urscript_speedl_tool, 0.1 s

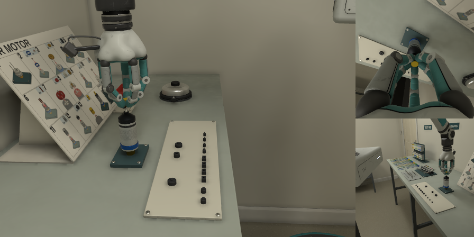R -121 218 629, 1 100 0, 55 -1 83, 12, tips 0 -13 146, 13 -4 146, 8 11 146, -8 11 146, -13 -4 146. Camera 1212, -1 39 92, 100 3 0

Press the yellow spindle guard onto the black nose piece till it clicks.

speedl(in_tool([0.000, 0.000, 0.000, 0.00, 0.00, 0.00]), a=5)
rq_move(255)
set_thumb([0.000, 0.000, 0.000])
set_index([0.000, 0.000, 0.000])
set_middle([0.000, 0.000, 0.000])
set_ring([0.000, 0.000, 0.000])
set_little([0.000, 0.000, 0.000])
